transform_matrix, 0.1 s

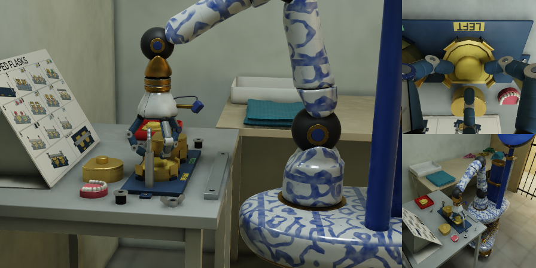R 418 52 62, -1 0 -100, 53 85 -1, 51, tips 0 -33 133, 28 16 133, -30 18 136. Base. Camera 222 1305 420, 8 -97 -24, -100 -8 2
matrix: -0.848 0.529 -0.008 0.418 0.529 0.848 -0.002 0.052 0.006 -0.006 -1.000 0.062; gripper: 0.051; thumb: 0.000 -0.033 0.133; index: 0.028 0.016 0.133; middle: -0.030 0.018 0.136
base: 0.000 0.000 0.000

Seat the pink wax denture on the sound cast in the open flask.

matrix: -0.848 0.529 -0.010 0.418 0.529 0.848 -0.002 0.052 0.008 -0.007 -1.000 0.071; gripper: 0.050; thumb: 0.000 -0.032 0.133; index: 0.029 0.016 0.134; middle: -0.028 0.017 0.134
